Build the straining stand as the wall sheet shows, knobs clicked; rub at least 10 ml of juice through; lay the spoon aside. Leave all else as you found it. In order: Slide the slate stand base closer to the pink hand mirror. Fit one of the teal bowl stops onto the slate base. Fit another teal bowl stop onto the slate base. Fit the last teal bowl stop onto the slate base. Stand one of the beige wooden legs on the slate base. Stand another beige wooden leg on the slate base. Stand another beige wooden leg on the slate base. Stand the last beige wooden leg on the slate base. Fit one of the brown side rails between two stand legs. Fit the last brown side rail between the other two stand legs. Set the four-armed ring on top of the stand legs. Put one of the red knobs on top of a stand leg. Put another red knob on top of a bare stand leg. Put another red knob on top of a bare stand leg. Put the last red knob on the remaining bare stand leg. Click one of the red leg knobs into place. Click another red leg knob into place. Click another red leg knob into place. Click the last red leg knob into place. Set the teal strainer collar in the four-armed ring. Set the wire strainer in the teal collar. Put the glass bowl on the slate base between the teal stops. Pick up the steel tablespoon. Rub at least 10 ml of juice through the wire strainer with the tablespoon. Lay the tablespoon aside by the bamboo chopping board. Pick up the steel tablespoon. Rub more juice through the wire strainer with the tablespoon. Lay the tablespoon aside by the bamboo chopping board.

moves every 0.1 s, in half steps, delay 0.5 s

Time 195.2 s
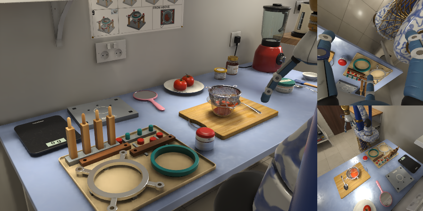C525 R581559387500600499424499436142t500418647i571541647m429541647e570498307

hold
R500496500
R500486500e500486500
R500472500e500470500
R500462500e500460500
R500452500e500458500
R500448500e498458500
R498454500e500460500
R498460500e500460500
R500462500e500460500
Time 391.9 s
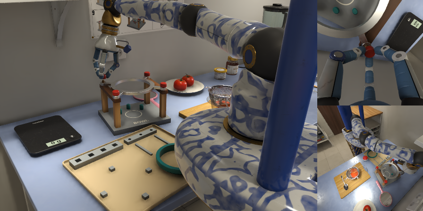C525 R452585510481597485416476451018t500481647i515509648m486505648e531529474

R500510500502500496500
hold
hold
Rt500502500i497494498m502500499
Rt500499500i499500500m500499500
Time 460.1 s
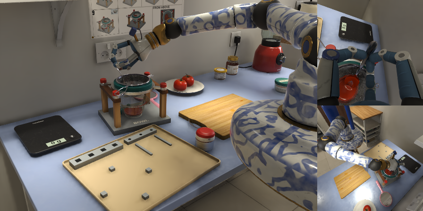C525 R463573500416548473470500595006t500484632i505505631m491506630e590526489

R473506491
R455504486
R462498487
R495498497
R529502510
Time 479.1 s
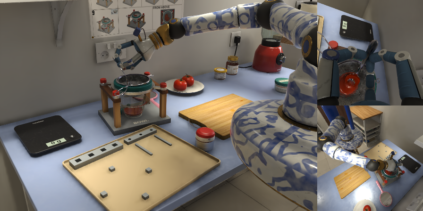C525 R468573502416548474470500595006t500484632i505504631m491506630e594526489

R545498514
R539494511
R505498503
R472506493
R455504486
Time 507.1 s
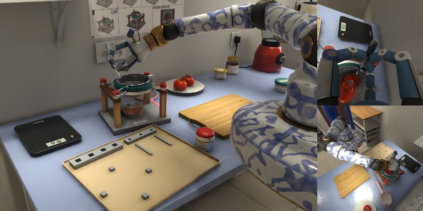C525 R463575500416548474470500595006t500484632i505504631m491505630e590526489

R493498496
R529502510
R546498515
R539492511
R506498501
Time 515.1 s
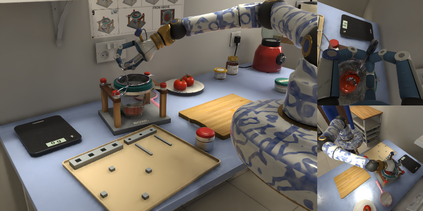C525 R467574502416548474470500595006t500484632i505504631m491506630e594526489

R539494511
R505498503
R472504493
R455504486
R462498487
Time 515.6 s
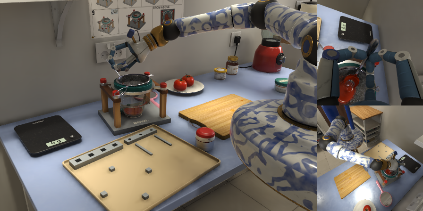C525 R463575500416548474470500595006t500484632i505504631m491505630e590526489

R495498497
R529502508
R545498514
R539492511
R506498501
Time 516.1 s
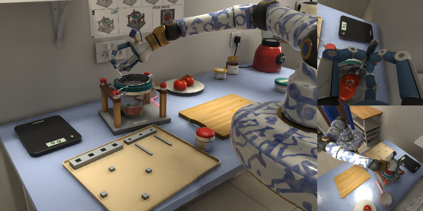C525 R462575500416548473470500595006t500484632i505504631m491506630e589527489

R475506492
R474506494
R490502497
hold
hold
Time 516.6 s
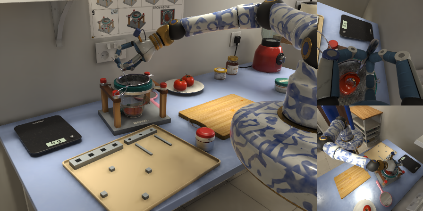C525 R468574502416548474470500595006t500484632i505504631m491506630e594526489

hold
hold
hold
hold
hold
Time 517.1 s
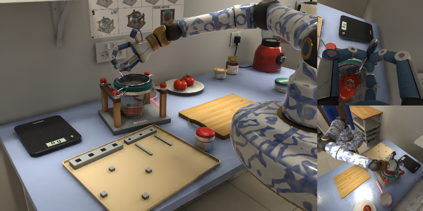C525 R464575500416548473470500595006t500484632i505504631m491505630e591526489

R520494505
R533492510
R508498502
R471506492
R454504485
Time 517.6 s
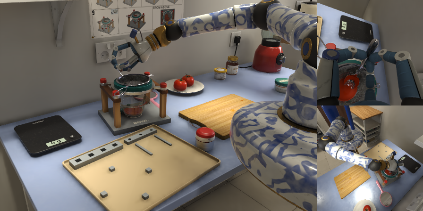C525 R464575500416548474470500595006t500484632i505504631m491505630e591526489

R462496487
R495498497
R529502510
R546498515
R539494511
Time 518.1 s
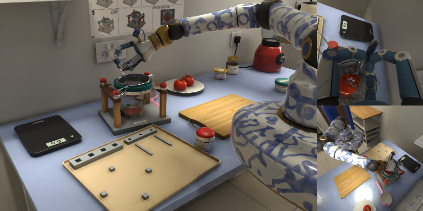C525 R465575501416548473470500595006t500484632i505504631m491505630e591526489

R506498501
R471506492
R455504486
R460498486
R495498497
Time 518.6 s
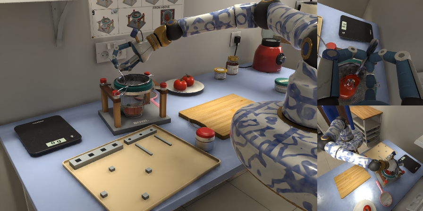C525 R466575501416548474470500595006t500484632i505504631m491506630e592526489

R529502510
R545498514
R539494511
R506498501e508510502
R472506493e478514500
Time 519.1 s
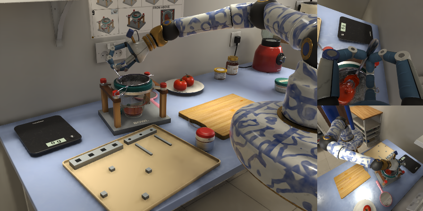C525 R461575499416548473470500595006t500484632i505504631m491505630e587526489

R454504488
R460498486
R495498497
R529500510
R545496514
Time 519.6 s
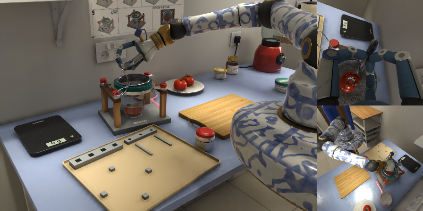C525 R468574501416548474470500595006t500484632i505504631m491506630e594526489

R539494511
R508498502
R473506491
R454504485
R459496488
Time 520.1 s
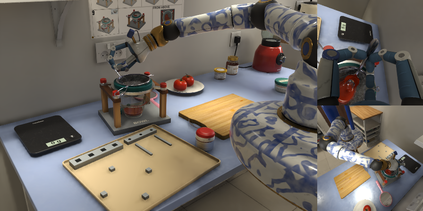C525 R463575501416548474470500595006t500484632i505504631m491505630e590526489

R495498497
R529502508
R546498515
R539494511
R506498501
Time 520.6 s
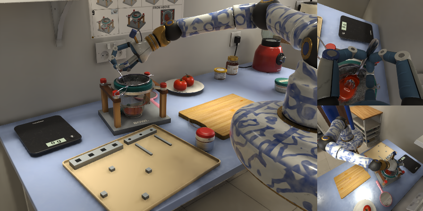C525 R462575500416548473470500595006t500484632i505504631m491505630e589526489

R472506493
R454504488
R460498486
R493498496
R529502510
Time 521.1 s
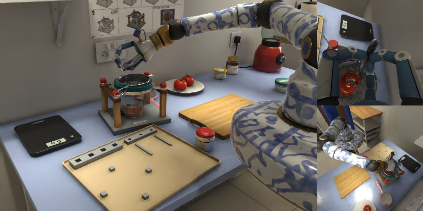C525 R468574502416548474470500595006t500484632i505504631m491506630e594525489

R546498515
R541492512e539502502
R506498501
R471506490
R454504485
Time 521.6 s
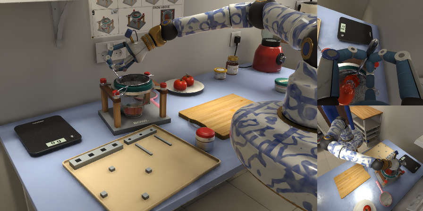C525 R461575500416548473470500595006t500484632i505504631m491505630e588526489

R459496488
R495498497
R529502508
R546498515
R540494514
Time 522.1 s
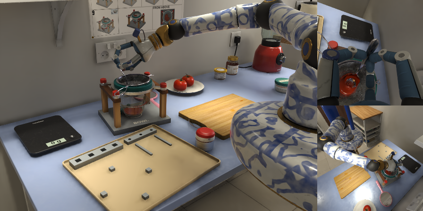C525 R465575501416548473470500595006t500484632i505504631m491506630e592526489

R505498503
R471506490
R454504485
R462496487
R495498497
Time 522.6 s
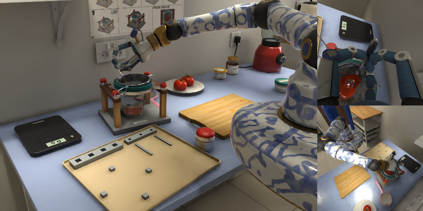C525 R466575501416548474470500595006t500484632i505504631m491506630e592526489

R529502510
R545498514
R539494511
R506500501
R475506492
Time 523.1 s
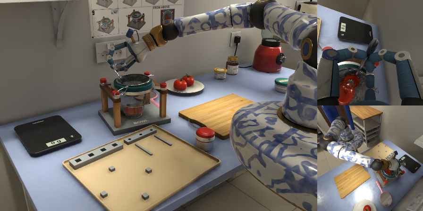C525 R461575499416548473470500595006t500484632i505504631m491505630e587526489

R475506492
hold
hold
hold
hold
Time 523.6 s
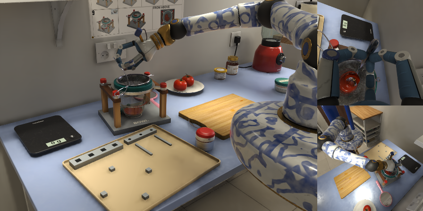C525 R468574501416548474470500595006t500484632i505504631m491506630e593525489

R500500500
hold
hold
R502476501e504494500
R504452502
